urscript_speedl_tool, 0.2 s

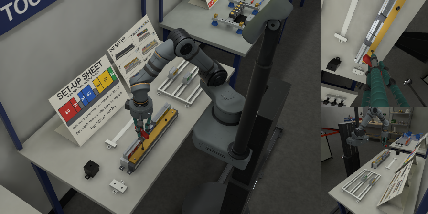R -79 1253 1009, 0 100 -1, 75 0 66, 27. Base. Camera 2295, 0 73 68, 100 0 0

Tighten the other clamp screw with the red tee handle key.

speedl(in_tool([-0.010, 0.000, 0.000, -0.03, 0.00, 2.06]), a=5)
rq_move(221)
set_base([0.000, 0.000, 0.00])
